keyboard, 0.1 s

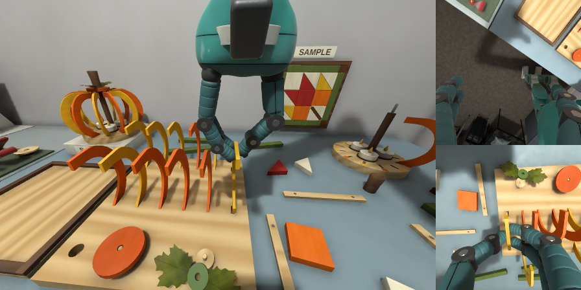R 25 94 170, 0 100 6, -100 0 8, 0, tips 0 -9 145, 12 7 146, -12 8 146. L -417 -83 -76, 0 100 0, 90 0 43, 126, tips 0 75 145, 12 -74 147, -12 -74 147. Base. Head -25 29. Camera 234, 0 48 88, 100 0 0

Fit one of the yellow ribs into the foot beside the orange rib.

R> r1
